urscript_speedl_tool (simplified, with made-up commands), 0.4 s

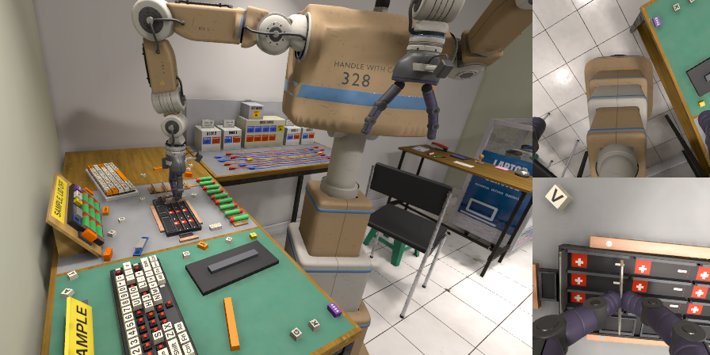R -249 434 816, 0 100 0, 57 0 -82, 0, tips 0 -7 145, 0 6 146. L 294 103 578, 0 100 0, -99 0 -10, 126, tips 0 75 146, 0 -74 147. Base. Camera 482, 4 38 92, 99 -11 0

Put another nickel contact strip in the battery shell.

right: speedl(in_tool([-0.002, 0.012, 0.010, 0.01, -0.01, 0.08]), a=5)
right: rq_move(255)
right: set_thumb([0.000, 0.000, 0.000])
right: set_index([0.000, 0.000, 0.000])
left: speedl(in_tool([0.000, 0.000, 0.000, 0.00, 0.00, 0.00]), a=5)
left: rq_move(0)
left: set_thumb([0.000, 0.000, 0.000])
left: set_index([0.000, 0.000, 0.000])
set_base([0.000, 0.000, 0.000])
